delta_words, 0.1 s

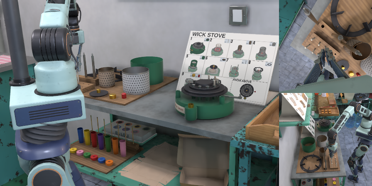R -332 436 1769, 0 100 1, 95 0 30, 5. Base. Camera 1408, -2 31 95, 100 5 0

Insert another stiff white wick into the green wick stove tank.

R right 6 up 48 near 3 cw 1 close 5 B500500500
